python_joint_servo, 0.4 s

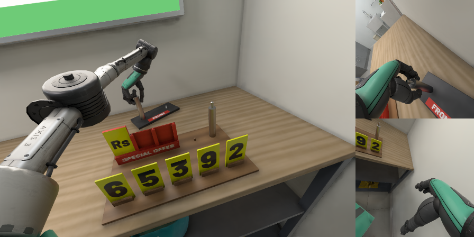R joints 102 118 -16 136 133 -96 27, 248 -291 274, 0 0 -100, 99 17 0, 96, tips 15 -12 123, 21 106 124, 4 106 125, -13 107 122, -28 104 102. L joints 122 36 -107 30 71 -114 114, 607 520 116, 3 -2 -100, 64 -76 3, 20, tips 15 -29 125, 24 -64 126, 6 -63 126, -10 -40 66, -21 -39 59. Torso joints 126. Base. Head 30 18. Camera 211 47 358, 70 48 -53, 48 -87 -14
right.servo_j([1.777, 2.056, -0.280, 2.382, 2.328, -1.676, 0.466])
right.gripper.move(0.096)
right.move_thumb(0.015, -0.012, 0.123)
right.move_index(0.021, 0.106, 0.124)
right.move_middle(0.004, 0.106, 0.125)
right.move_ring(-0.013, 0.107, 0.122)
right.move_little(-0.028, 0.104, 0.102)
left.servo_j([2.134, 0.620, -1.859, 0.519, 1.233, -1.996, 1.996])
left.gripper.move(0.020)
left.move_thumb(0.015, -0.029, 0.125)
left.move_index(0.024, -0.064, 0.126)
left.move_middle(0.006, -0.063, 0.126)
left.move_ring(-0.010, -0.040, 0.066)
left.move_little(-0.021, -0.039, 0.059)
torso.move(0.126)
base.move(0.000, 0.000, 0.000)
head.move(0.523, 0.314)

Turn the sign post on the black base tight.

right.servo_j([1.777, 2.056, -0.278, 2.382, 2.330, -1.677, 0.467])
left.servo_j([2.142, 0.648, -1.857, 0.574, 1.230, -1.991, 2.009])
left.gripper.move(0.002)
left.move_thumb(0.018, -0.058, 0.114)
left.move_index(0.021, -0.051, 0.120)
left.move_middle(0.005, -0.052, 0.119)
left.move_ring(-0.010, -0.040, 0.061)
left.move_little(-0.020, -0.040, 0.055)
